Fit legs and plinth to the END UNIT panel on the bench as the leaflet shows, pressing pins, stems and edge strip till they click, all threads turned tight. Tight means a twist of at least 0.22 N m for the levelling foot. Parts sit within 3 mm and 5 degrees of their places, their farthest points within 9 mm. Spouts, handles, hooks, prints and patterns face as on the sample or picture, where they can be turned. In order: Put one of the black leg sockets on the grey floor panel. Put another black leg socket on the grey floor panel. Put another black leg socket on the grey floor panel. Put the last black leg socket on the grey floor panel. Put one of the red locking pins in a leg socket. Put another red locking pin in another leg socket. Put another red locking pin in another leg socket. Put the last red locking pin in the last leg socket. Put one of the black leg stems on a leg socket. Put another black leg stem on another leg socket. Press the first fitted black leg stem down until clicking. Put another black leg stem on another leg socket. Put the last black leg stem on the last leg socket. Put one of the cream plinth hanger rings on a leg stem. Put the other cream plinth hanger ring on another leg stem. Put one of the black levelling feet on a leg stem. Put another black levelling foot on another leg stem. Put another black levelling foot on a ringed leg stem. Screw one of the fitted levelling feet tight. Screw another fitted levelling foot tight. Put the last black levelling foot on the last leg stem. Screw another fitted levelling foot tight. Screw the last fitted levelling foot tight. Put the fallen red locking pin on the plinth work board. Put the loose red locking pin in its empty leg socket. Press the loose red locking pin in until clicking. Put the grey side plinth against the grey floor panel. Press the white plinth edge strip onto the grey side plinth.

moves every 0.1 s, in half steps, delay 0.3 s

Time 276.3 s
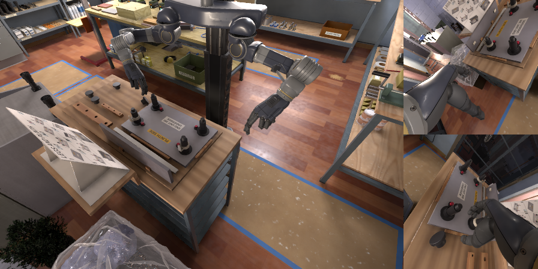C548 R412649470490599487563496422057t515511625i524583626m506583626r490541566l478539559e382618568 L550632382500600500592500540096t515512623i523394624m506394625r490460566l478461560e605617450

R497534531482530509500
R498530527485526508500e562526554
R497526519489520509500e526470540
R498522514493512505500e501436524
R499518510e498460514
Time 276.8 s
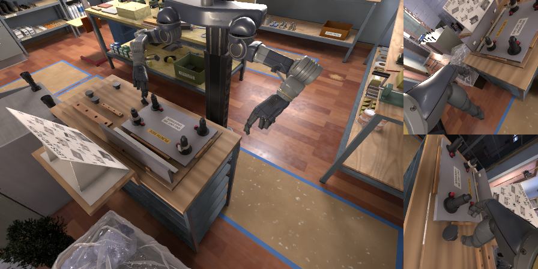C548 R411659478476594476537486408059t515510624i524583626m506583626r490541566l478539559e399629588 L550632382500600500592500540096t515512623i523394624m506394625r490460566l478461560e605617450

R501514506e502492504
R500508503
R499504504
R497502503
hold
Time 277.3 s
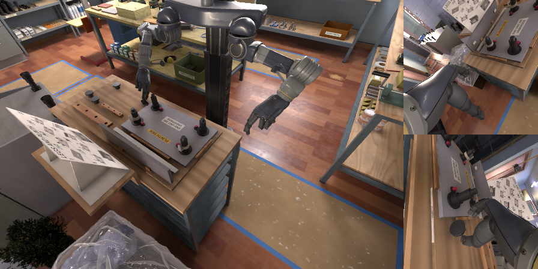C548 R411665481470591473529482406059t515510624i524583626m506583626r490541566l478539559e402622595 L550632382500600500592500540096t515512623i523394624m506394625r490460566l478461560e605617450

hold
Re496492499
Re493486496
hold
hold
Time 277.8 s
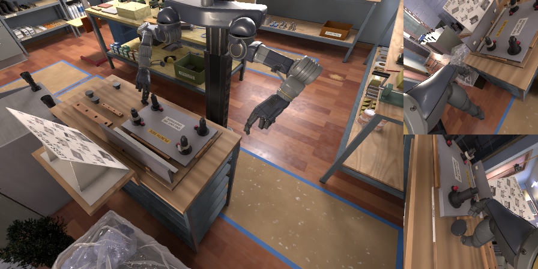C548 R411666481470592473529482406059t515510624i524583626m506583626r490541566l478539559e403622595 L550632382500600500592500540096t515512623i523394624m506394625r490460566l478461560e605617450

hold
R502508501500502500500
R502514501500504500500
R500518503500504500500e504514498
R500520503e498500499
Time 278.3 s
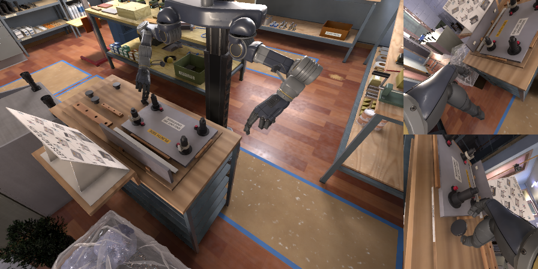C548 R411666481469591474529482406059t515510624i524583626m506583626r490541566l478539559e402620595 L550632382500600500592500540096t515512623i523394624m506394625r490460566l478461560e605617450

R500522503e498500499
R502520501e498504499
R502518501e500504497
R500514503e501502498
R500508503e500502500
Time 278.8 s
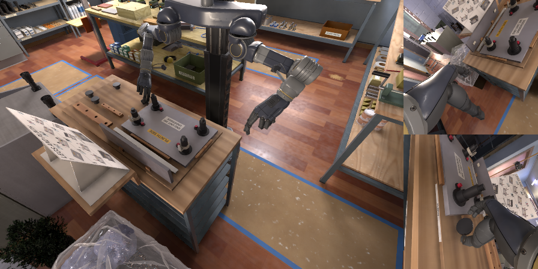C548 R411671481469592474527483405059t515510624i524583626m506583626r490541566l478539559e402623595 L550632382500600500592500540096t515512623i523394624m506394625r490460566l478461560e605617450

Re498500499
hold
Rt500505500i500496500m500495500
Rt500506500
Rt500506500i500495500m500494500
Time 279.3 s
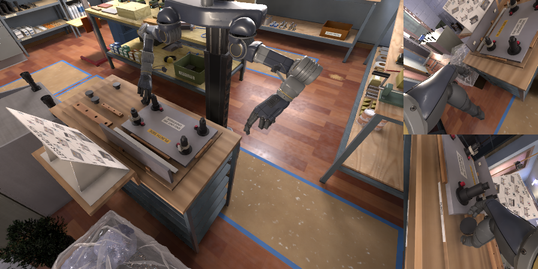C548 R411674481469592474527482405059t515510624i524583626m506583626r490541566l478539559e402624595 L550632382500600500592500540096t515512623i523394624m506394625r490460566l478461560e605617450

Rt500504500i500494500m500494500
Rt500504500i500494500m500494500
Rt500499500i500494500m500499500
Rt500500499i499498499m500498499
Rt500506499i499497499m500497499
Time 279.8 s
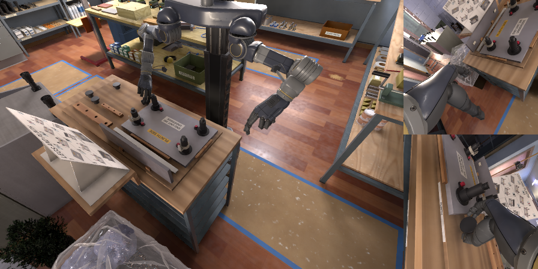C548 R411674481469592474527482405045t515516625i524576626m506576626r490541566l478539559e402624595 L550632382500600500592500540096t515512623i523394624m506394625r490460566l478461560e605617450

Rt501512498i499496499m500494498r500500497l501500498
R499500502t501514498i500495499
Rm500494498r500500497l501500497
Ri499494499r500500497
Rl501500498
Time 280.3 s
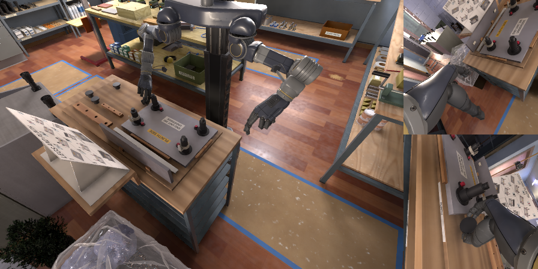C548 R411674481469592474527482405043t515517624i524574625m506574625r490541564l479539558e402624595 L550632382500600500592500540096t515512623i523394624m506394625r490460566l478461560e605617450

Rm500494499r500500497l500500498
hold
R500498503r500501497l500500498
R499492504e494486501
R496484505r500501498l500501498e488470498
R495482503e483460496
R492486504501500496500e481452495
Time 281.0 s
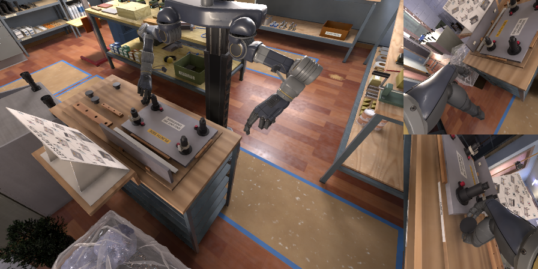C548 R411674481469592474527482405042t515517624i524574625m506574625r490541559l479539554e402624595 L550632382500600500592500540096t515512623i523394624m506394625r490460566l478461560e605617450

R489490504503502487500t500513498r499501499l500501499e478440489
R486494501504504480500
R482498500506504474500e472420474 Le500500500
R479500500507502472500e471400460
R477498499507504472500e476408460
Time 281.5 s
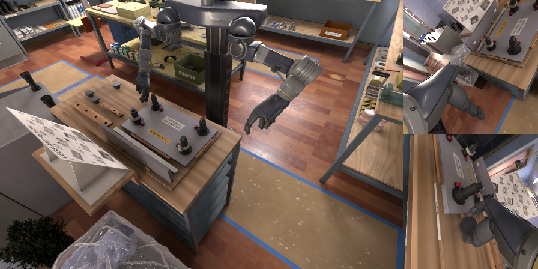C548 R409670482473593476525483405042t515517624i524574625m506574625r490542557l478541552e398612593 L550632382500600500592500540096t515512623i523394624m506394625r490460566l478461560e605617450

R479498500506506474500e491464480
R482498500505504475500e499518502
R480498502506504474500
R477500502508504468500
R474502499510504464500
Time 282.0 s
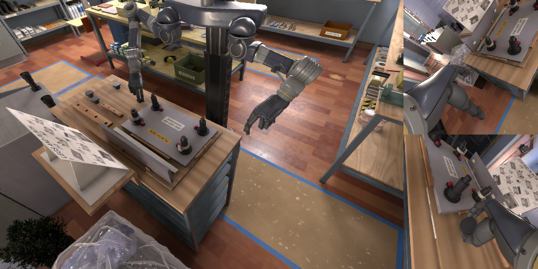C548 R404670481496598483517484403042t515517624i524574625m506574625r490542556l478541551e392592586 L550632382500600500592500540096t515512623i523394624m506394625r490460566l478461560e605618450

R474500499510504464500
R474500499510506464500
R474502499510506464500
R473502501508504465500
R473502501508504465500e483524470
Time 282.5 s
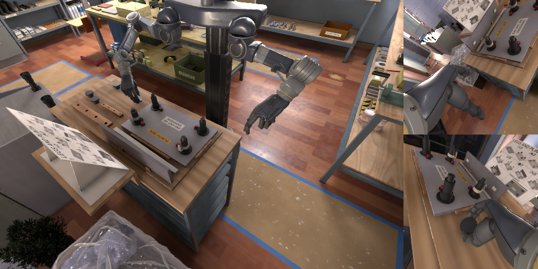C548 R399671481525596490509488401042t515517624i524573625m506575626r490542556l478541551e391605586 L550632382500600500592500540096t515512623i523394624m506394625r490460566l478461560e605617450

R473502501510506466500e483518470
R476504501510504466500e483518467
R479502500507504470500e484516469
R484502500505504478500
R490502502504502485500t500512499i500495500m500493498r500501499l500501500
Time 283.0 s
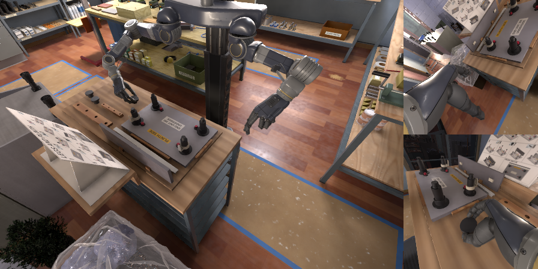C548 R392671481556583496501495400042t515517624i524573625m506575626r490542556l478541551e387613580 L550632382500600500592500540096t515512623i523394624m506394625r490460566l478461560e605617450

R496500502504500493500
R497500503503500497500
Re501512498
hold
R500500500498500499500
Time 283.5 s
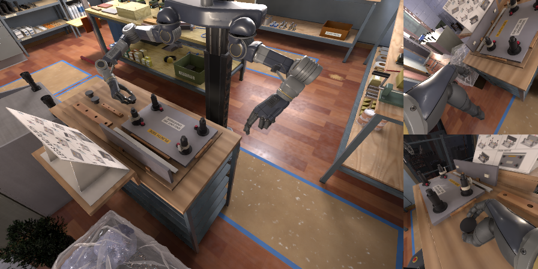C548 R389671481571571499498500400042t515517624i524573626m506574625r490543556l478542551e385616574 L550632382500600500592500540096t515512623i523394624m506394625r490460566l478461560e605617450

hold
R502498501500500500500
hold
hold
R500506503503500497500
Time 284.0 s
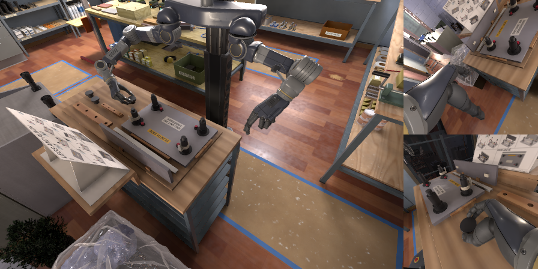C548 R389671481572570499498500400042t515517624i524573626m506574625r490543556l478542551e385618574 L550632382500600500592500540096t515512623i523394624m506394625r490460566l478461560e605617450

R500512503504500495500
R502514501
R500512500
hold
hold
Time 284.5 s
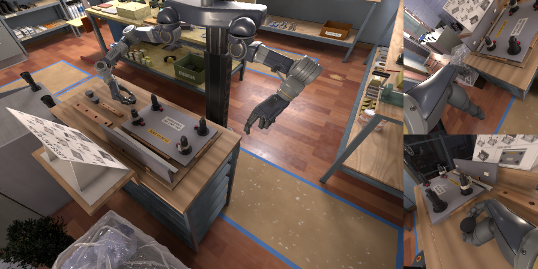C548 R389672481573569500498502400042t515517624i524573626m506574625r490543556l478542551e385619573 L550632382500600500592500540096t515512623i523394624m506394625r490460566l478461560e605617450

hold
hold
R500504503t500506499i499498499m500496499
Rt500501500i500500501m500500501
Rt500499500i500502500m500502500
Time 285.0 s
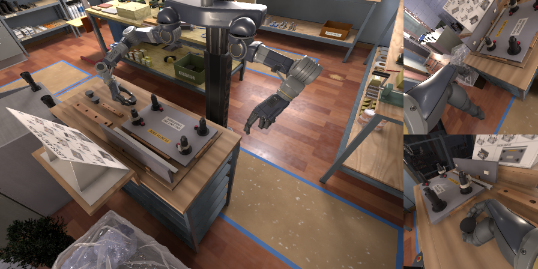C548 R389674481573568500498502400042t515517624i524573626m506574625r490543556l478542551e385620573 L550632382500600500592500540096t515512623i523394624m506394625r490460566l478461560e605617450

Ri500501500m500501500
R504502501500500503500t500498500i500502500m500502500
R504498501498498509500t500497500i500503500m500503500
R503496503497494516500t500492500i500510500m500508500r500499502l500500502
R503494503496492523500t500495500i499508500r500498506l501498505
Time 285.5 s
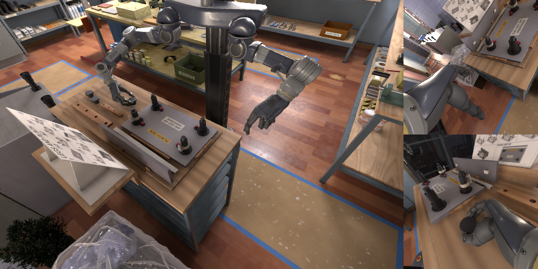C548 R388674481573569500498502400045t515515625i525576626m506576626r490543556l478542551e385620573 L550632382500600500592500540096t515512623i523394624m506394625r490460566l478461560e605617450

R504492501496492530500r500499504l501497505
R504492501496490533500r500497504l501498505e499466510
R506494502496490533500t500501500i500499500r500498504l500500502e501466511
R507494501495490535500l500500502
R507494501495490535500
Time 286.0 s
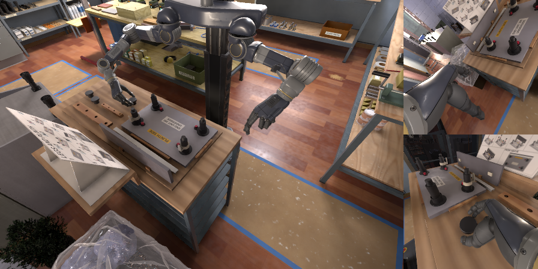C548 R389674481557582502504499400060t515509625i524584626m506584626r490541561l478540556e385616575 L550632382500600500592500540096t515512623i523394624m506394625r490460566l478461560e605617450

R506494502496490533500r500501502l501500501
R506494502496490533500l501500501e502464507
R506496502496490533500
R507496504496490530500
R506496502495490527500
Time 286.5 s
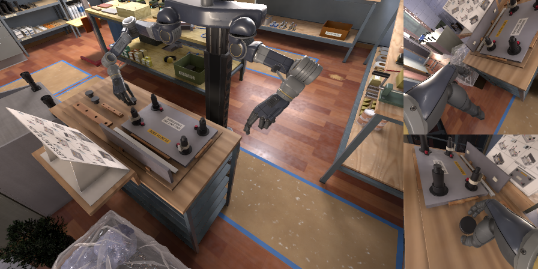C548 R389673481528596503515498401059t515510625i524584626m506584626r490540565l478539559e386608578 L550632382500600500592500540096t515512623i523394624m506394625r490460566l478461560e605617450

R504498501496494520500
R503498503497496513500
R503498503499498507500
R500500503499498504500
R500500503500498503500
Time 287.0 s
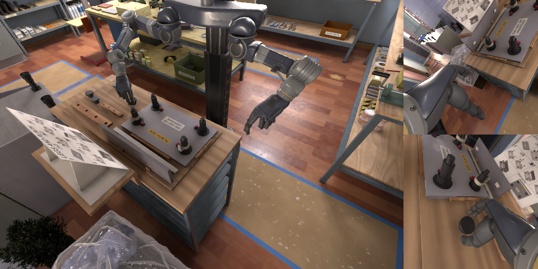C548 R389672481503600500523500403059t515510625i524584626m506584626r490540566l479539559e387600580 L550632382500600500592500540096t515512623i523394624m506394625r490460566l478461560e605617450

hold
hold
R503504500t500504500i500498500m500495500
R503508500t500505500i500497500
R502506501m500494500
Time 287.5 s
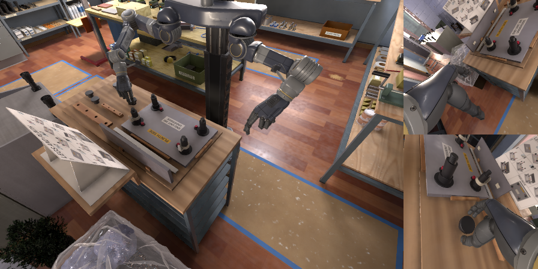C548 R389672482500600500524500403059t515510625i524584626m506584626r490540566l479539559e387599580 L550632382500600500592500540096t515512623i523394624m506394625r490460566l478461560e605617450

R502502501t500504500i500496500m500494500
Rt500504500i500495500m500494500
Rt500504500i500494500m500494500
Rt500499500i500493500m500499500
Ri500492499m500500499
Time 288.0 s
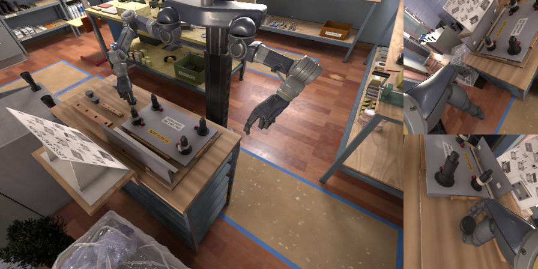C548 R390674481500600500524500403047t515515625i524579626m506576626r490540566l479539559e387600580 L550632382500600500592500540096t515512623i523394624m506394625r490460566l478461560e605617450

Ri500492499
Rt500507499i500498499m500496499
Rt501513498i499498499m500494499r500501498l500500498
Rt502517498i499496499m500493499r500500497
R500498503t501514498i499494499r500500497l501500497
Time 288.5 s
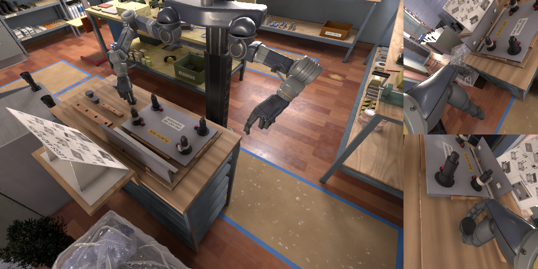C548 R390674481500600500524500403045t515513625i524571626m506574625r490540566l479539559e387600580 L550632382500600500592500540096t515512623i523394624m506394625r490460566l478461560e605617450

R500486503i499493499m500493498r500500497e502486501
R502474501r500500497l501501498e501480498
R503462500r500500497l500500498e503478503
R505456497e501476496
R517454483500498500500r500501497l500500498e494474485
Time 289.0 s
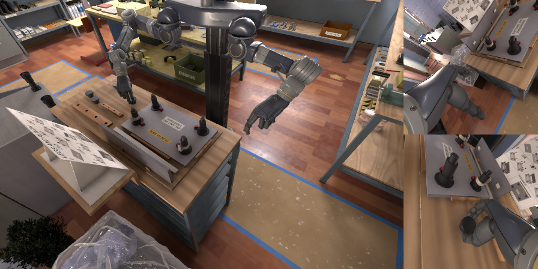C548 R390672481500600500524500403042t515516624i524572626m506573625r490540562l479540556e387599580 L550632382500600500592500540096t515512623i523394624m506394625r490460566l478461560e605618450

R531454466500494500500e486472467
R547452450500492500500r500501498l500501498e480466449
R558448439500490500500e477464434
R564446433498488499500r500501498l500501498e472492430
R564448433498488499500e471516426
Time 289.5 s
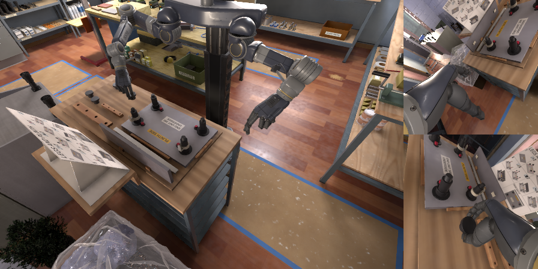C548 R395660476500600500527500404042t515516624i524572626m506573625r490541558l479540553e386592577 L550632382500600500592500540096t515512623i523394624m506394625r490460566l478461560e605617450

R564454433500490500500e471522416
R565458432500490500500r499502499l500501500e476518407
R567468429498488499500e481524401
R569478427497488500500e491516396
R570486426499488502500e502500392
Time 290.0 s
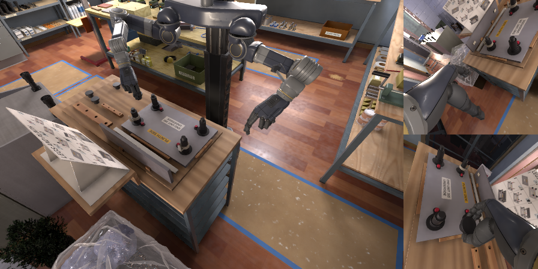C548 R412646457500600501537501407042t515516624i524572626m506573625r490542556l478541551e379590557 L550632382500600500592500540096t515512623i523394624m506394625r490460566l478461560e605617450

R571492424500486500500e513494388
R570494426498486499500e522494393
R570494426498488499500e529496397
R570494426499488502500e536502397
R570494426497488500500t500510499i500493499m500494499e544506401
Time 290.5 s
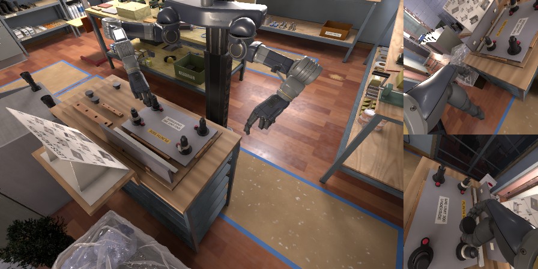C548 R432642435500600501548501412042t515516624i524572626m506573625r490543555l478542551e378592528 L550632382500600500592500540096t515512623i523394624m506394625r490460566l478461560e605618450

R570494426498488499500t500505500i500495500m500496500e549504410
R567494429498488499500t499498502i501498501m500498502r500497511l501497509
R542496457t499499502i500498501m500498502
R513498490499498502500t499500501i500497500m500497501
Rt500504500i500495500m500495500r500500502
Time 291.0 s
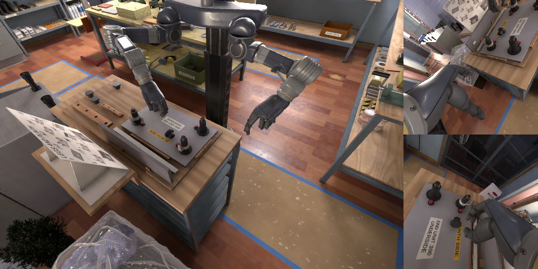C548 R451640414500600501558500419018t516531623i523563625m506564624r490543556l478542551e388591500 L550632382500600500592500540096t515512623i523394624m506394625r490460566l478461560e605617450

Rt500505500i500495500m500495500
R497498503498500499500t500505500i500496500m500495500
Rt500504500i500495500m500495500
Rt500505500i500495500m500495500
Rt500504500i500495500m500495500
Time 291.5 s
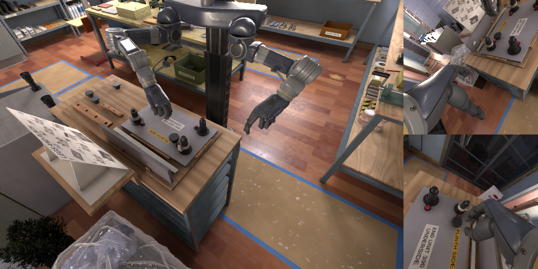C548 R455640410499600500560500420010t515533624i524557625m506559625r490540566l478539560e393592494 L550632382500600500592500540096t515512623i523394624m506394625r490460566l478461560e605617450

R499500504500502500500t500494500i500510500m500509500
R500504503500506500500t500484500i500518501m500519500
R500508500500512500500t500476500i501526500m500526500
R503516497500518500500t500479500i500522500m500521500
R505522494500526500500i500514499
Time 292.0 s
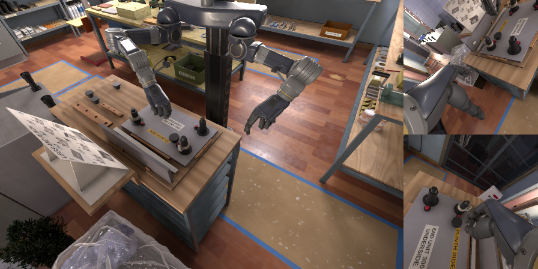C548 R455640410500600500559500419009t515534624i524557626m506558625r490540566l479539560e393592494 L550632382500600500592500540096t515512623i523394624m506394625r490460566l478461560e605617450

R505526494500532500500
R505528494497534500500e516474490
R505530494497536500500m500501500e520476485
R505528494500536500500e521486481
R506528492500536500500e525492476
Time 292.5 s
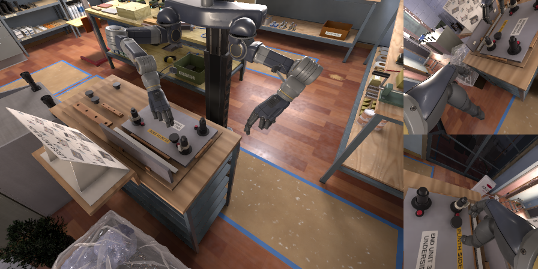C548 R456646408500600500539500408058t515510625i524584625m506583626r490540566l479539560e394590493 L550632382500600500592500540096t515512623i523394624m506394625r490460566l478461560e605617450

R505530491500536500500e529492475
R505530491500536500500
R504528493498536499500
R504526495498534499500
R504524495500530500500
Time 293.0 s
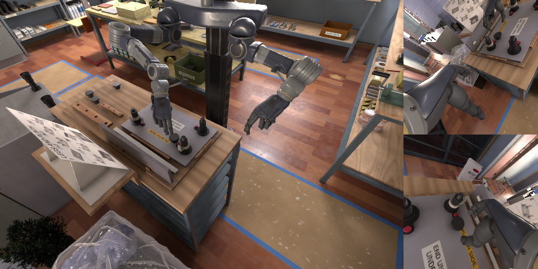C548 R457655405500600500506500400059t515510624i524584625m506584626r490540566l479539560e401585488 L550632382500600500592500540096t515512623i523394624m506394625r490460566l478461560e605618450

R503518497500522500500
R501512498500514500500e516504487
R500506500500508500500e512498492
R500502503500504500500
hold
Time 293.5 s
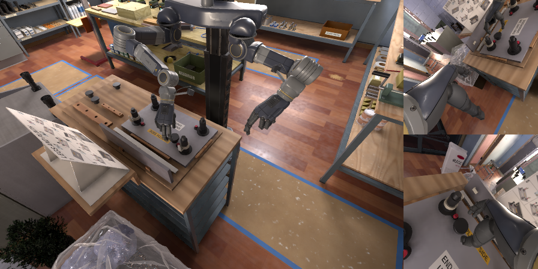C548 R459661403500600500480500402059t515510624i524584625m506584626r490540566l479539560e407587481 L550632382500600500592500540096t515512623i523394624m506394625r490460566l478461560e605617450

R500500503500502500500
hold
hold
hold
hold
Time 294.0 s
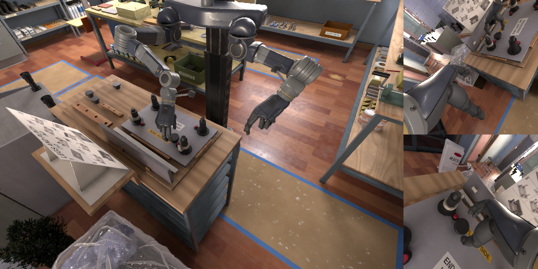C548 R459662403500600500476500403059t515510624i524584625m506584626r490540566l479539560e409587480 L550632382500600500592500540096t515512623i523394624m506394625r490460566l478461560e605617450

R497498503
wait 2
R502506504
R505516504
R506522502
R504524501
R503524503
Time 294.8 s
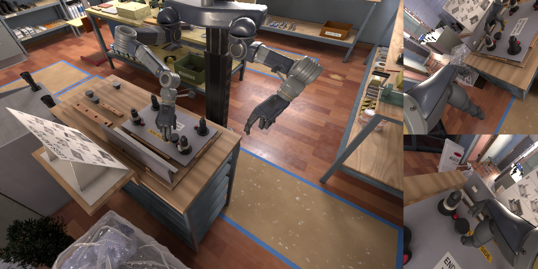C548 R459663403500600500476500403059t515510624i524584625m506584626r490540566l479539560e409587480 L550632382500600500592500540096t515512623i523394624m506394625r490460566l478461560e605617450

R500518503
R500508503
hold
hold
Rt500504500i500496500m500496500
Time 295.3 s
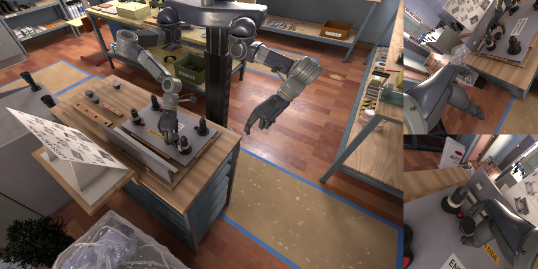C548 R460669403500600500476500403059t515510624i524584625m506584626r490540566l479539560e410591479 L550632382500600500592500540096t515512623i523394624m506394625r490460566l478461560e605617450

Rt500505500i500495500m500495500
Rt500505500i500495500m500495500
Rt500504500i500495500m500494500
Rt500504500i500495500m500495500
R497500503499500502500t500504500i500495500m500494500
Rt500499500i500495500m500498500
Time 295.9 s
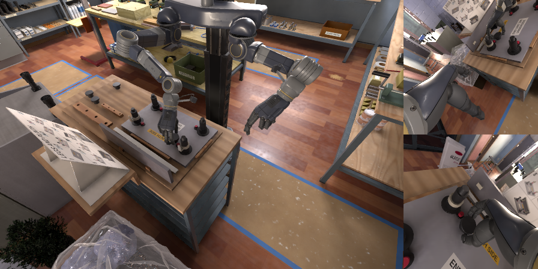C548 R460669403500600500476500403050t515514625i524579625m506579626r490540566l479539560e410592479 L550632382500600500592500540096t515512623i523394624m506394625r490460566l478461560e605617450

R500498503t500502500i500499500
Rt500509499i499498500m500497499r500500498l500500498
Rt501516498i499496499m500494498r500500497l501500497
Rt501516498i499494499m500493498r500500497
Rt501516497i499491498m500491497r500500497l501501497
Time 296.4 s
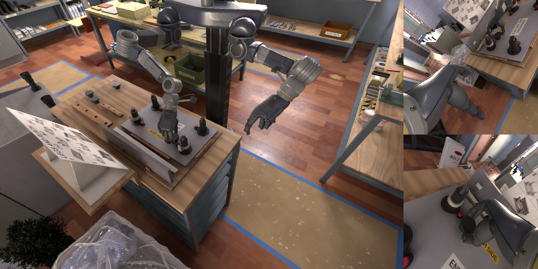C548 R460669403499600500476500403045t515515625i524574626m506574626r490540566l479539560e410591478 L550632382500600500592500540096t515512623i523394624m506394625r490460566l478461560e605617450

Rr500500497
Rm500491498r500500497l500500498
Ri499492499m500492498r500500497l500500498
hold
R497494503r500501497l500501498
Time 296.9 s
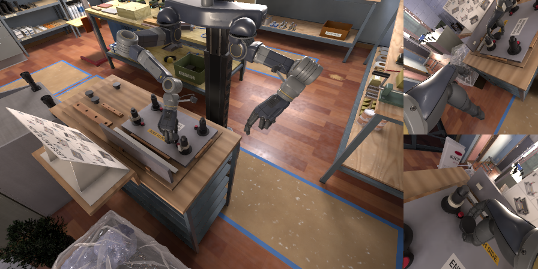C548 R460669403499600500476500403041t515517625i524574625m506574625r490540561l479540556e410591478 L550632382500600500592500540096t515512623i523394624m506394625r490460566l478461560e605617450

R497490503
R500488503
R500488503r500501499l500501498e502490501
R500488503
R500490503
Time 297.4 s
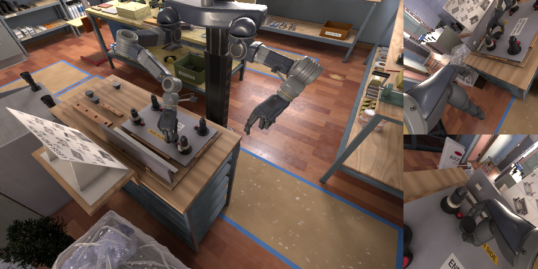C548 R460668403499600500476500403041t515517624i524574625m506574625r490541557l478541553e410591479 L550632382500600500592500540096t515512623i523394624m506394625r490460566l478461560e605617450

R500492503r500501499
R499494502
R497496503
hold
hold
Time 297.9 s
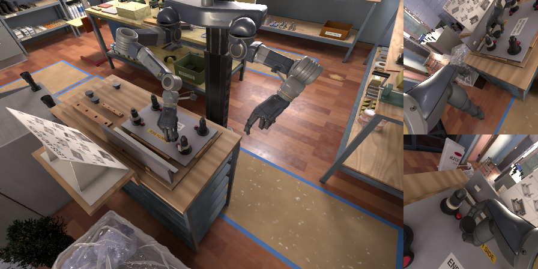C548 R460666403499600500476500403041t515517624i524574625m506574625r490542556l478542551e410589479 L550632382500600500592500540096t515512623i523394624m506394625r490460566l478461560e605617450

R500498503
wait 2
R500486503
R500474503
R502468501500496500500
R504466498500492500500
R508460494498482499500e496484507
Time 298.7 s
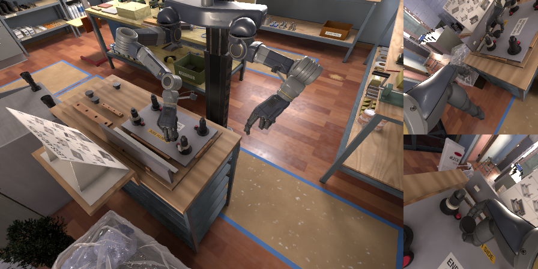C548 R460665403499600500476500403041t515517624i524574625m506574625r490543556l478542551e410589479 L550632382500600500592500540096t515512623i523394624m506394625r490460566l478461560e605617450

R511456491498474499500e495484509
R513452487500468500500
R517450486500464500500
R520456483500464500500
R520464483500466500500
